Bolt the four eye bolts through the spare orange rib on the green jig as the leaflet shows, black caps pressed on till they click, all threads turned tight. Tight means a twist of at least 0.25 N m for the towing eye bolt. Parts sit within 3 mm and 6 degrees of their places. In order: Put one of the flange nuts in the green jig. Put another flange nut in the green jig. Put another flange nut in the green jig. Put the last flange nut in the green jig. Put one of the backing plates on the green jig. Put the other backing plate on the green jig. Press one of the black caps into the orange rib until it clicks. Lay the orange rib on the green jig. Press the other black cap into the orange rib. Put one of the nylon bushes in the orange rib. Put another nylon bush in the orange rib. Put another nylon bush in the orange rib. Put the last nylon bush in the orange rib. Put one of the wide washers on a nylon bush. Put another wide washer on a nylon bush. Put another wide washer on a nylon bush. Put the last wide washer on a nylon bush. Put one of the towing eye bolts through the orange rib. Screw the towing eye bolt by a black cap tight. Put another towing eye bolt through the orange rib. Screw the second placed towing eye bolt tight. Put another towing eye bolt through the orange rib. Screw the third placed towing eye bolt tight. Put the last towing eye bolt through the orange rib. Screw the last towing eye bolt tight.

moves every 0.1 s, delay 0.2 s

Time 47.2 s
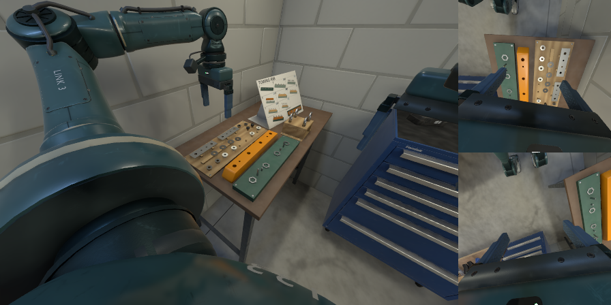C540 R574545292500600500436500577110e599502223 L493557368500600499436500577110e429508330 E550540

hold
B501499501
B503497505
B505495510
B508492516
B511490521
B514487526
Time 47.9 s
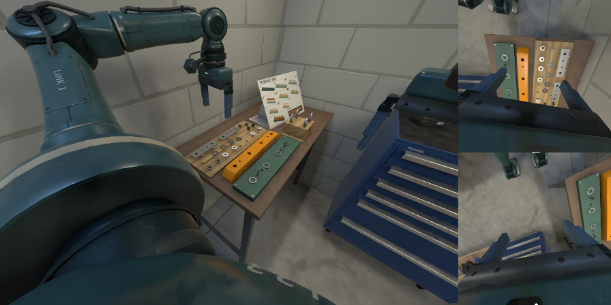C540 R574545292500600500436500577110e599502223 L493557368500600499436500577110e429508330 E550540

B516485531
B519482536
B521480540
B524478545
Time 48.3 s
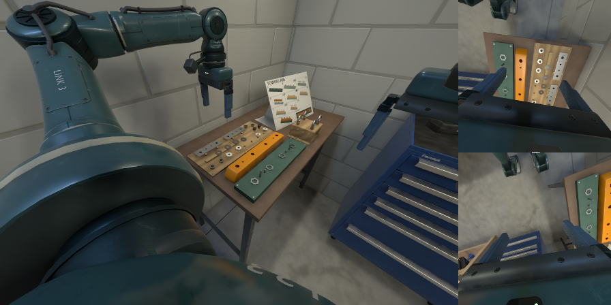C540 R574545292500600500436500577110e601502224 L493557368500600499436500577110e429508329 E550540

B526476549
B529474553
B531472556
B533471560
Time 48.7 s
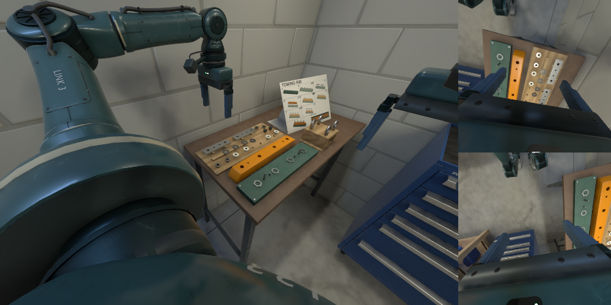C540 R574545292500600500436500577110e601502224 L493557368500600499436501577110e429508328 E550540

B535469565
B536469567
B538467570
B539466571
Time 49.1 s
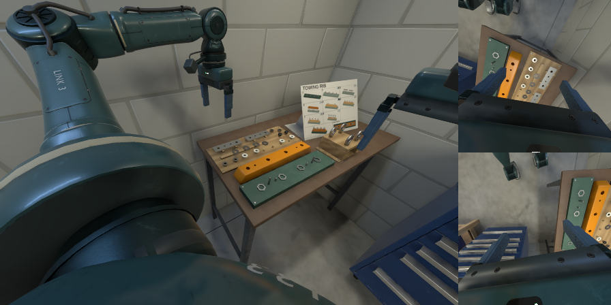C540 R574545292500600500436500577110e602502225 L493557368500600499436500577110e429508328 E550540

B540464574
B541464576
B543463578
B544463579
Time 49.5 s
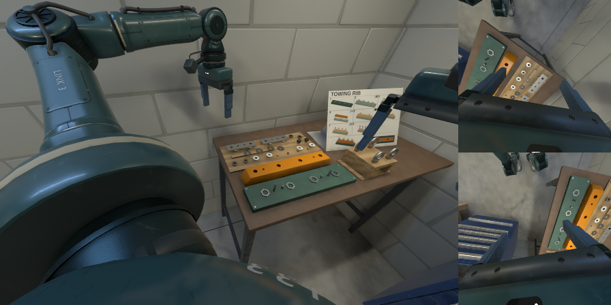C540 R574545292500600500436500577110e602502225 L493557368500600499436500577110e428508328 E550540

B543463579
B544462581
B544462581
B545461581
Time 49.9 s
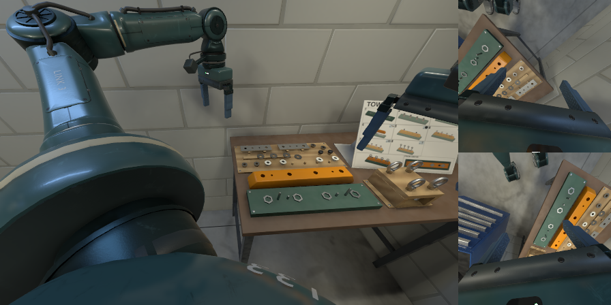C540 R574545292500600500436500577110e602502225 L493557368500600499436501577110e429508327 E550540

B544462579
B543463578
B542463578
B541464577
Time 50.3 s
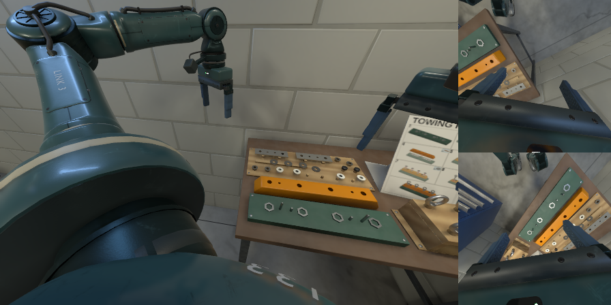C540 R574545292500600500436500577110e602502226 L493557368500600499436500577110e428508328 E550540

B540465574
B539466571
B538466569
B536468566
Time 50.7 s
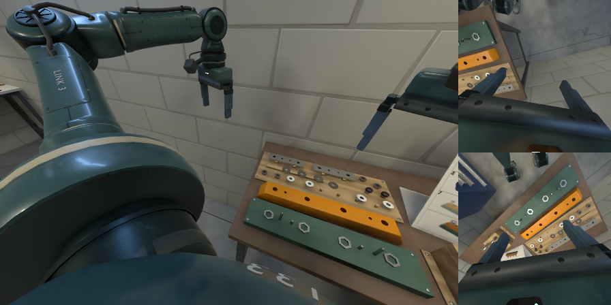C540 R574545292500600500436500577110e602502225 L493557368500600499436501577110e429508328 E550540

B534470563
B533471560
B531473557
B528474553
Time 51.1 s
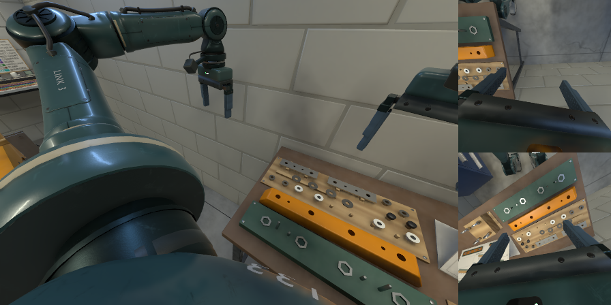C540 R574545292500600500436500577110e601502225 L493557368500600499436500577110e429508328 E550540

B525477548
B523479543
B521481539
B519482535
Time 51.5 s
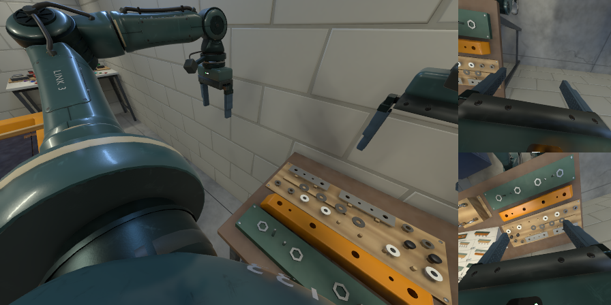C540 R574545292500600500436500577110e601502224 L493557368500600499436500577110e429508329 E550540

B516485530
B513487525
B510490520
B507493515
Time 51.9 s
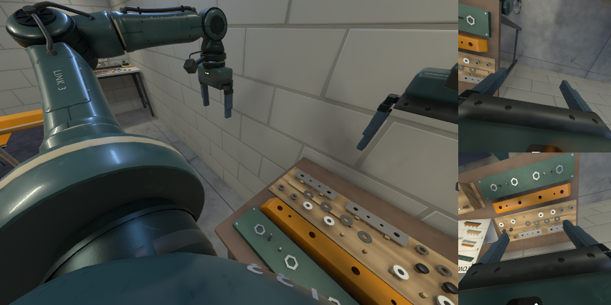C540 R574545292500600500436500577110e600502223 L493557368500600499436500577110e429508329 E550540

B504496509
hold
hold
hold
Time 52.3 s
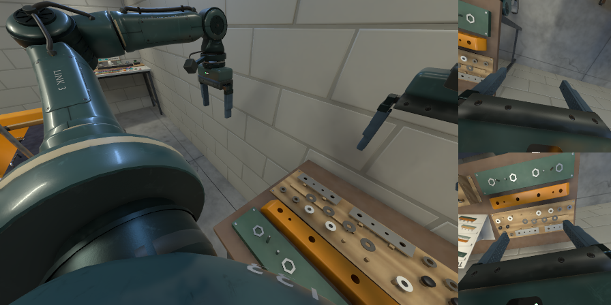C540 R574545292500600500436500577110e599502223 L493557368500600499436500577110e429508330 E550540

E494502
E472507
E440515
E405523
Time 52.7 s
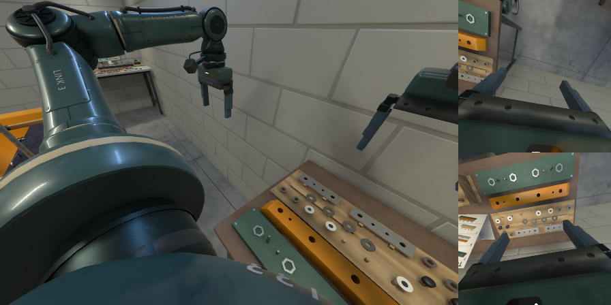C540 R574545292500600500436500576110e599502223 L492557368500600499436500577110e428508329 E550540

E379530
E367533
E371532
E393527
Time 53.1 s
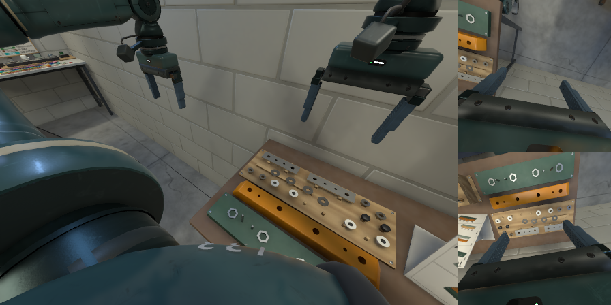C545 R543543316500600500411500546110e593500261 L438555354500600499411500546110e395506293 E527545

E427518
hold
hold
hold
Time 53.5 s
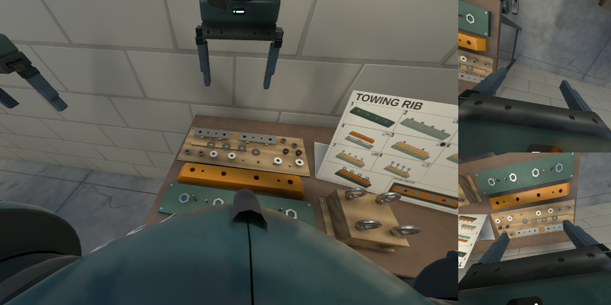C551 R504540325500600500400500506110e572497296 L393553318500600499400500506110e377504245 E503551

hold
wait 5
L500500501501499500500
L499500502503498499500
L499500502504498499500e499502495
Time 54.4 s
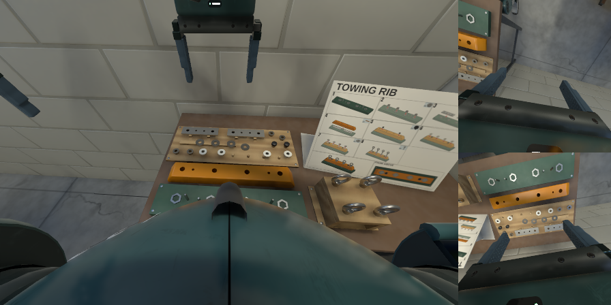C552 R499540325500600500400500500110e568497300 L388553312500600499400500501110e376503238 E500552

L498501502504498499500
L498500503505497499500
L499500504506496498500e498504492
L499500505507496498500e499502491
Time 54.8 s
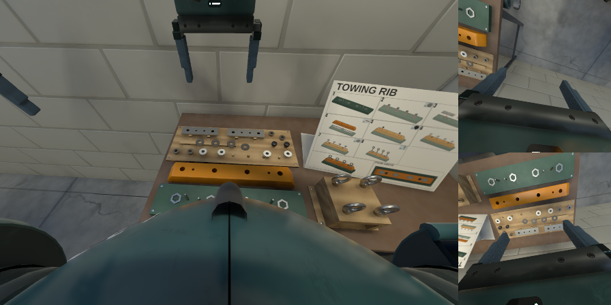C552 R499540325500600500400500500110e568497300 L388553313501600504400502498110e376504237 E500552

L499500506508496498500e498504491
L499500507509495497500e497508490
L500500508509494496500e497508490
L501500508510494496500e497509490
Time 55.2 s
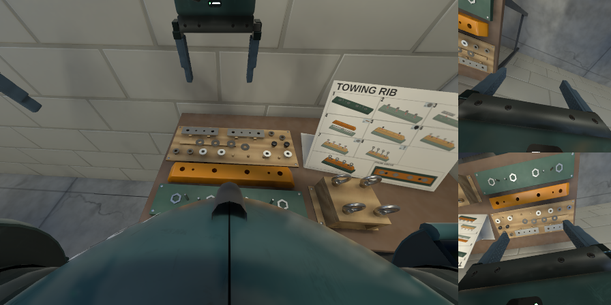C552 R499540325500600500400500500110e568497300 L387553316504599516401506491110e375507232 E500552

L502498510511495496500
L503498511512495495500
L505497512512495494500
L507496513513495493500e496514491
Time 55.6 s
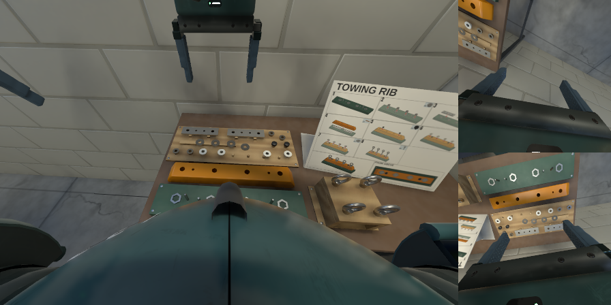C552 R499540325500600500400500500110e568497300 L388552319508595531402514485110e373512228 E500552

L509494514514495492500e496516492
L510493515514495492500e496517493
L512491516514496491500e497515495
L516489517515497490500e497516497
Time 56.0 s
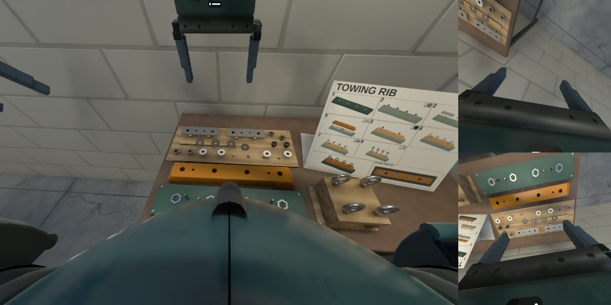C552 R499540325500600500400500500110e568497300 L391550325515586550406527482110e372518224 E500552

L518487517515497490500e497517499
L516484520518498494500e497517501
L505482526522499504500e497515501
L496481528525501515500e498509500
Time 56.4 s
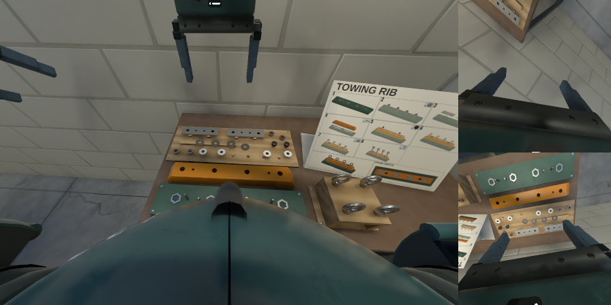C552 R499540325500600500400500500110e568497300 L398545332523570568411544485110e370525224 E500552

L493479526526502522500e499505501
L497476521526504525500e500502500
L505473517525506525500e499504501
L513472512525509525500
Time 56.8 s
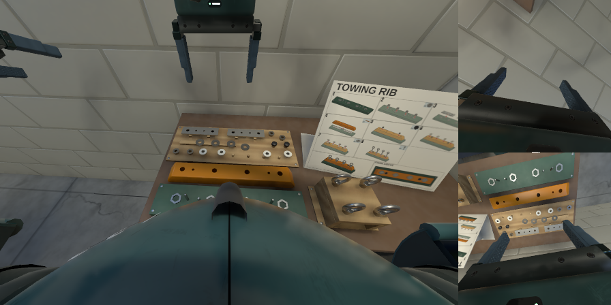C552 R499540325500600500400500500110e568497300 L397537344512545588403526500110e370528224 E500552

L522471508525512525500
L530473503525514526500
L538476497524515526500
L543481491523517526500
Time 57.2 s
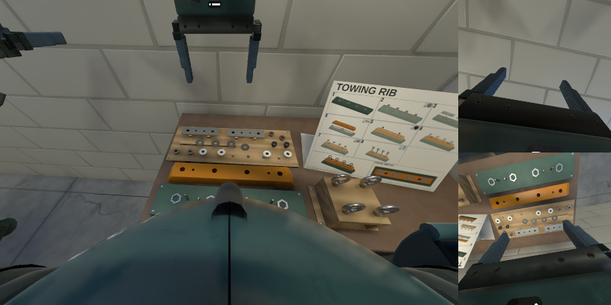C552 R499540325500600500400500500110e568497300 L404525348515515598403486518110e369530225 E500552

L548487486522519526500
L552493481520521527500
L554500476519522527500
L555508472519523529500e499503504
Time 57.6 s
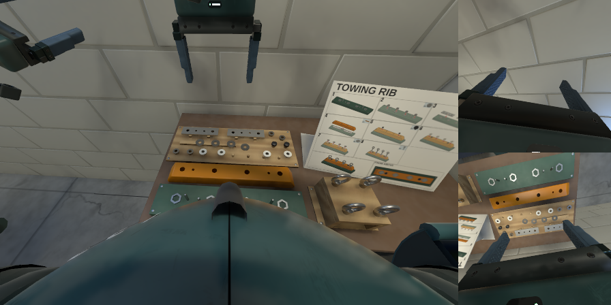C552 R499540325500600500400500500110e568497300 L423518344540493592422444529110e369531226 E500552

L554515469520524530500e498508507
L552523467520525531500e498507509
L548528465521526532500e498506512
L544535464523527535500e498507516
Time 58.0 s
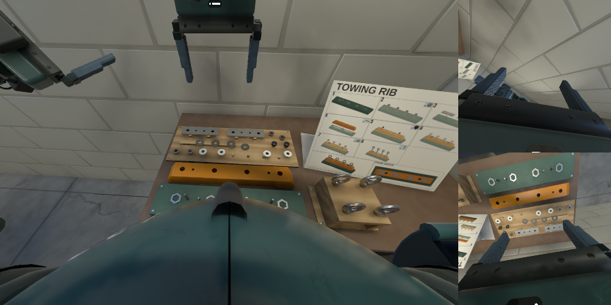C552 R499540325500600500400500500110e568497300 L446522331571493570464411528110e369533229 E500552

L537540465527529536500
L529546467529532536500
L520549469528533536500
L511551473527532534500
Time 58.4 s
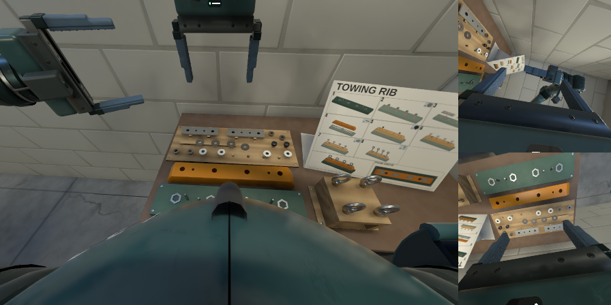C552 R499540325500600500400500500110e568497300 L464537316592515536519402495110e368536237 E500552

Re501500500 L502550478525531533500e503503525
L493549484523530532500
L486544490521529530500
L481542493518528529500
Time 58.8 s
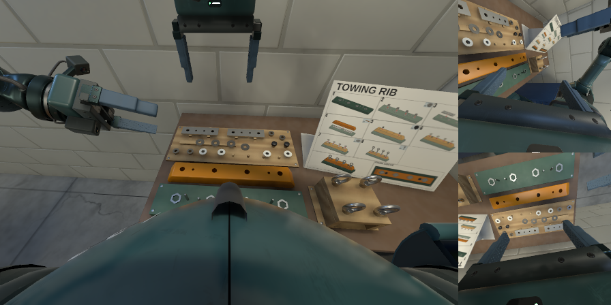C552 R499540325500600500400500500110e568497300 L467558305585552506546431444110e369538247 E500552

L477536497516526527500e504498522
L475530501514524526500e504497519
L474524504512522524500e505497520
L474520507510520523500e507498518
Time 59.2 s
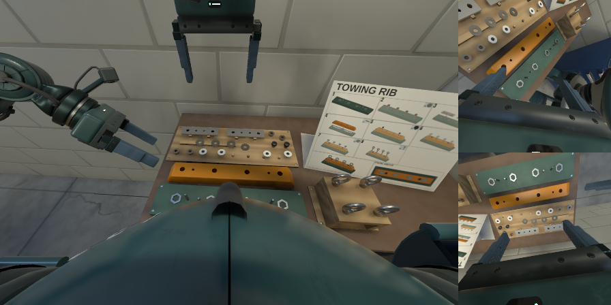C552 R499540325500600500400500500110e568497300 L458575303558581495537468413110e371538256 E500552

L474515508508518521500e506497516
L476511508507516519500e505496512
L478507508506514517500
L481504508505511515500
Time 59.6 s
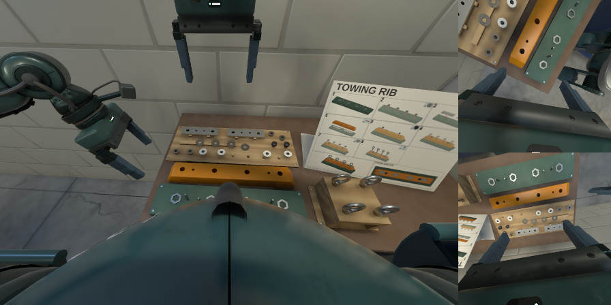C552 R499540325500600500400500500110e568497300 L447583305528596495516490402110e373537262 E500552

L484503507503509513500
L487502505502507511500
L490501504502505508500
L493500503502504505500
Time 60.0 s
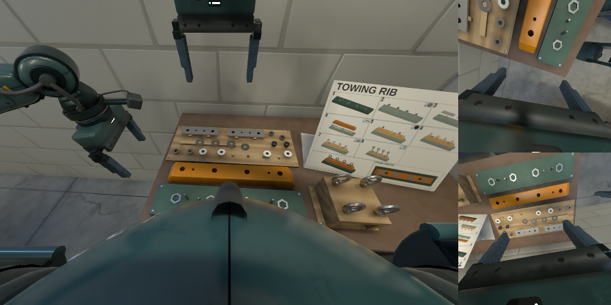C552 R499540325500600500400500500110e568497300 L439585309507600498501498400110e375536266 E500552

L496500502501502503500
hold
hold
hold
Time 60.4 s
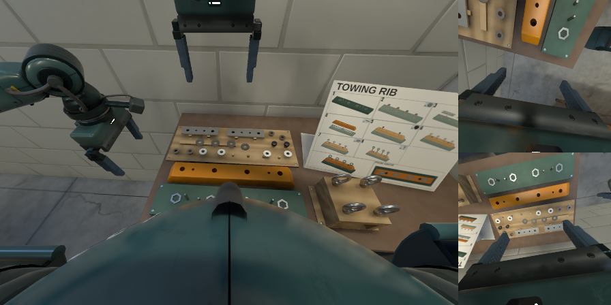C552 R499540325500600500400500500110e568497300 L437585310500600500496500400110e375536267 E500552

B496500500
B486500500
B478500501
B480500501
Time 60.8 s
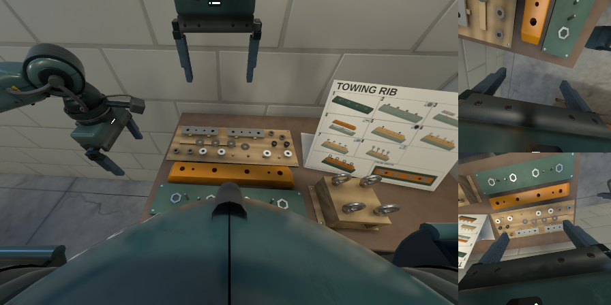C552 R499540325500600500400500500110e568497299 L437585310500600500496500400110e375536266 E500552

hold
hold
hold
hold
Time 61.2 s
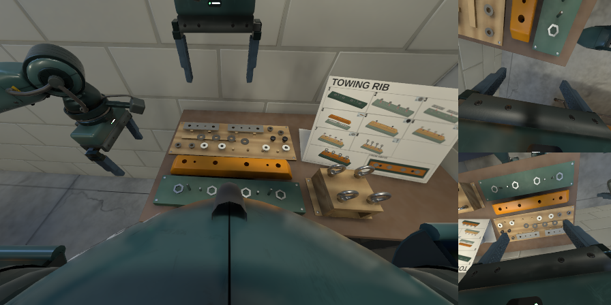C552 R499540325500600500400500500110e568497300 L437585310500600500496500400110e375536267 E500552

hold
hold
hold
R508509508500508500460 L500492501499500500460
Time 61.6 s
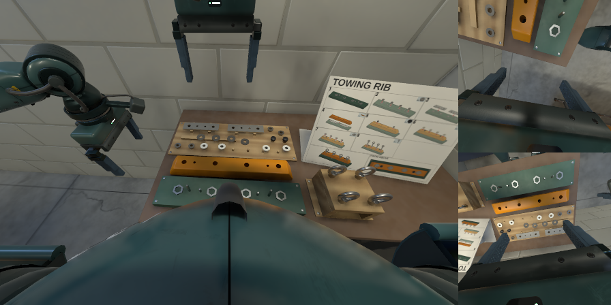C552 R499540325500600500400500500110e568497300 L437585310500600500496500400110e375536267 E500552

R518519516500516500460 L501485503499500501460
R526528524499522500460 L504489509499500501460
R529533528499526500500 L507499516499501500460
R530536529500528500460 L508509522499501500460
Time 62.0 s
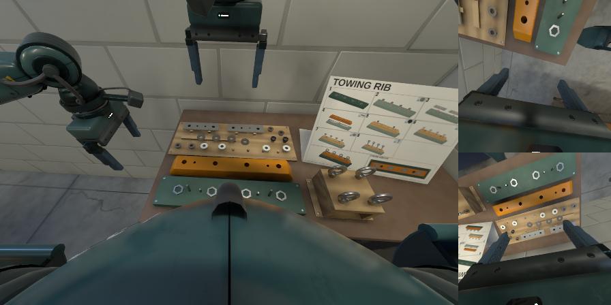C552 R505547331500600499402500520109e573500301 L438581312499600499496499400091e377535269 E500552

R531537528501528499460 L509516526500501500460
R531538528500528499460e516514502 L510521528501500500463
R530538528500527500460e513514502 L510522527501500500500
R529538528501527500464 L510522527
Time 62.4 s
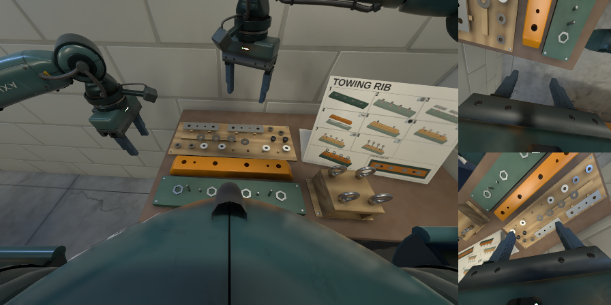C552 R516560342500600499415501553077e579506302 L441585320500600498495498400060e380536275 E500552

R530538527501526500500 L510523526500501500500
R529539527500526500500 L509523526
R529540527500526500500 L509523526
R528540526500526500500 L509523525501501500500
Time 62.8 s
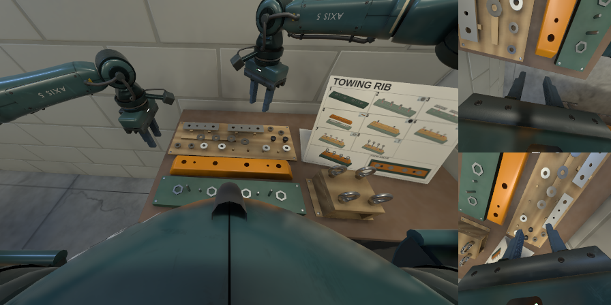C552 R530579355500600499447501585037e584515304 L446596333499600498494498400036e388540286 E500552

R528540525501525499500 L509523524
R527541525501524499500 L508521521e515506513
R525541524501523500500 L506519518e513504511
R521537520500520500500 L504516514
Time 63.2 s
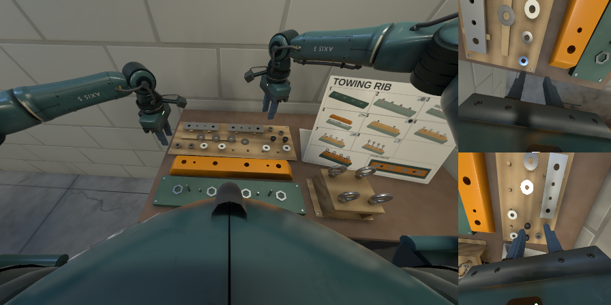C552 R542596366500600499481501598037e585525307 L449606343500600498493498400036e395544292 E500552

R517533515500515500500 L504514511
R511524511501510500500 L503511508
R506518506501506500500 L502509505
R502509502 L501505502
